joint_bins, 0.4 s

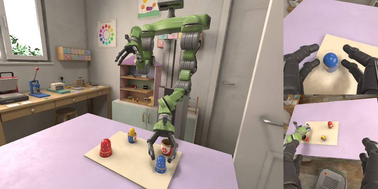R joints -22 -35 89 98 129 144 -139, 442 -23 428, 56 34 -75, 36 -92 -14, 126, tips 18 -74 147, 18 74 147, -18 74 147, -18 -74 147. L joints 13 -8 29 69 145 48 -74, 615 382 66, 67 41 -62, 51 -86 -1, 49, tips 18 33 147, 18 -32 147, -18 -32 146, -18 32 147. Torso joints 787. Base. Camera 1012 628 426, -71 -66 -24, -68 73 4

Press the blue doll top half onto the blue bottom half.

128 128 128 128 128 128 128 255 128 128 128 128 128 128 128 128 128 128 128 128 129 134 123 121 128 122 132 99 128 128 128 128 128 128 128 128 128 128 128 128 128 128 128 128
